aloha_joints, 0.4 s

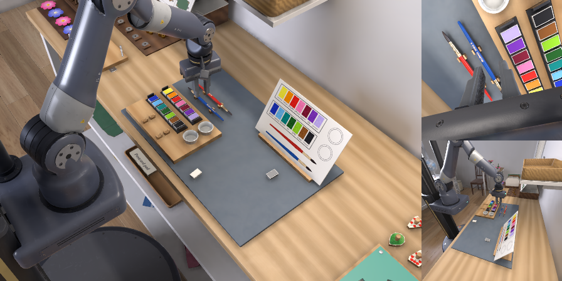R joints -10 42 86 0 52 110, 523 81 101, 0 0 -100, -98 18 0, 23. Torso joints 512. Base. Camera -35 -754 1056, 37 53 -76, 81 -59 -1
[-0.174, 0.741, 1.496, -0.002, 0.903, 1.924, 0.21, 0.512, 0.000, 0.000, 0.000]

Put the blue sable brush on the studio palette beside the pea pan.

[-0.200, 0.867, 1.407, 0.003, 0.863, 1.752, 0.17, 0.512, 0.000, 0.000, 0.000]
